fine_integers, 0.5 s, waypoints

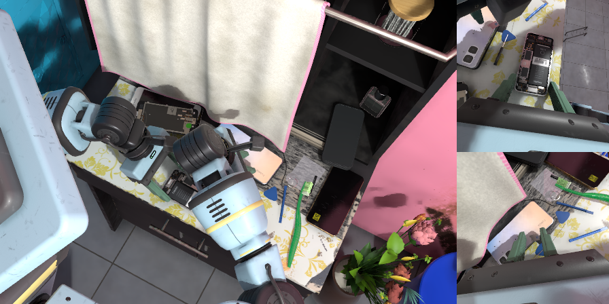R 578 -317 40, 41 -34 -85, -66 -75 -1, 29. L 475 -199 20, -1 -60 -80, -100 4 -1, 66. Camera 147 -414 1163, 36 12 -93, 46 -89 7
57817,-31697,4008,26673,-10082,7777,2907,47467,-19949,1969,18145,-18943,6112,6631

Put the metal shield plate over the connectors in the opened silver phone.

57718,-31656,2341,26686,-10101,7790,2611,47467,-19957,1968,18143,-18961,6123,5848
